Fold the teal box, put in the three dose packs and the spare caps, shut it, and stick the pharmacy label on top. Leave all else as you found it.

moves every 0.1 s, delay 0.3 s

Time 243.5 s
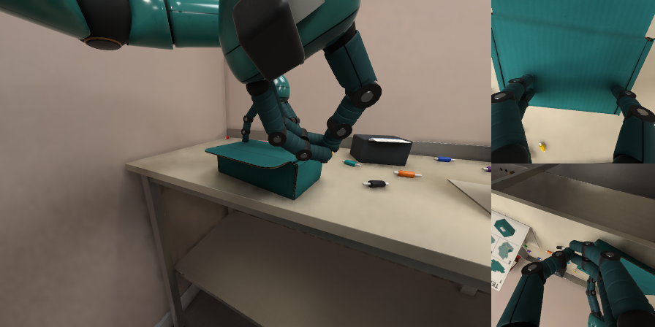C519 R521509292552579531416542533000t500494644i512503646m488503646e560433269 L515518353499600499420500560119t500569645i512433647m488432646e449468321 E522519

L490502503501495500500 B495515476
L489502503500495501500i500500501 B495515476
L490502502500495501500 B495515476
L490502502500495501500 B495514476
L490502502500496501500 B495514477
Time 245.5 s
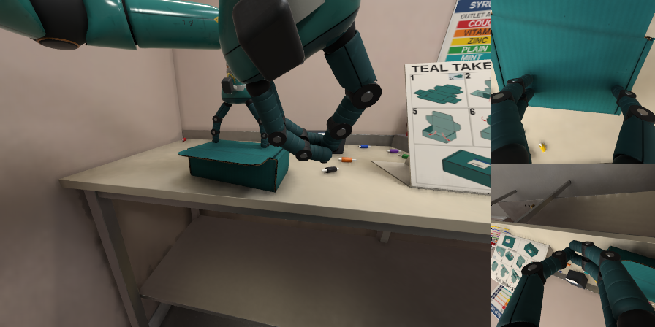C519 R521509292552579531416543533000t500494644i512503646m488503646e560433269 L498518356500600498406501534120t500569645i512432647m488431646e433468320 E522519

B499502496
hold
L500502500
Lm500501500
hold
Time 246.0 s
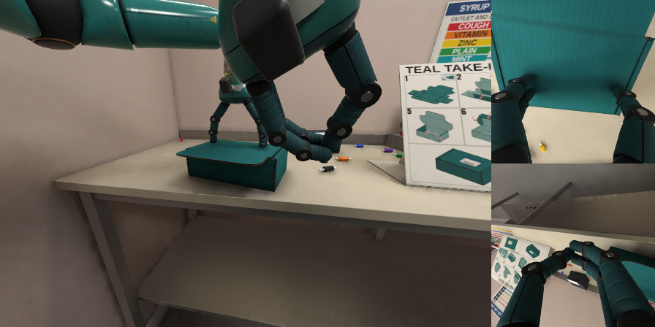C519 R521509292552579531416543533000t500494644i512503646m488503646e559433269 L496518356500600498405501532120t500569645i512432647m488432647e431468320 E522519

Li500500499
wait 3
R494500506498491498500 L500500500500500500500
R487501512496482496500
R484501514495479495500 Lt500501500
R485500514496479494500 Lm500499500
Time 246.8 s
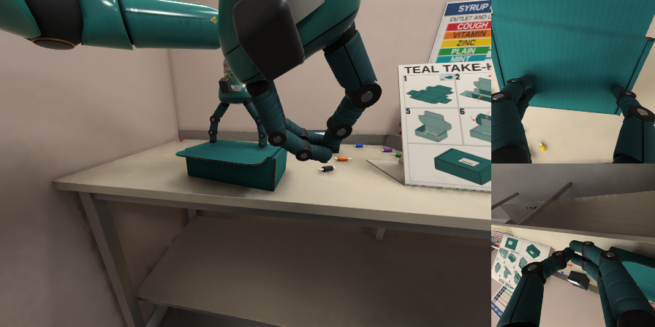C519 R521509292552579531416543533000t500494644i512503646m488503646e559433269 L496518356500600498405501532119t500569645i512432646m488432646e431468321 E522519

R485500514496479494500
R485501514495479495500
R485501514495479495500 Lt500499500
R485501514496479495500 Lm500501500
R486501514496479495500e498497499
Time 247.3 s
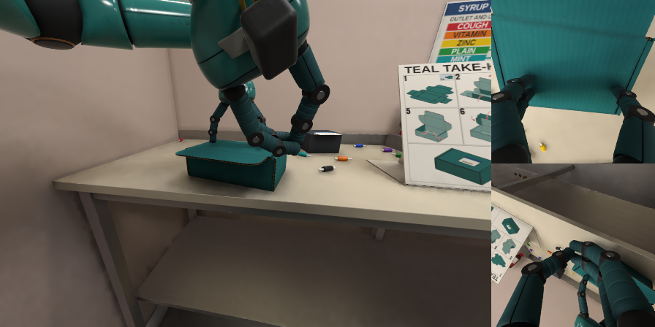C519 R513510300546578543415552497000t500494644i512503646m488503646e555434270 L496518356500600498405501532120t500569645i512432646m488432647e431467321 E522519

R486502514495479495500
R485502514495479495500
R485504513496479495500
R485506513496479495500
R486507513495479495500
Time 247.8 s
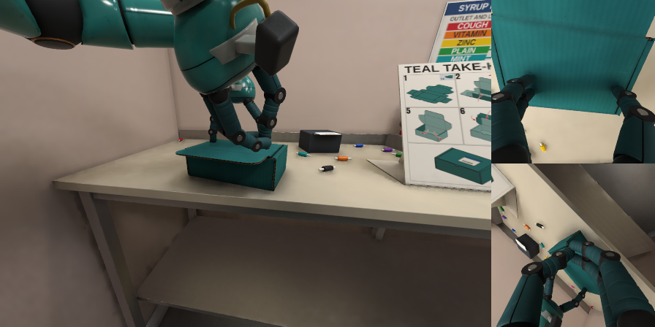C519 R505510308535579551428557460000t500494644i512503646m488503646e553434270 L496518356500600498405501532120t500569645i512432646m488432646e431467321 E522519

R486508513495479495500
R487508511496480496500
R492505507498487498500
R497502503
hold
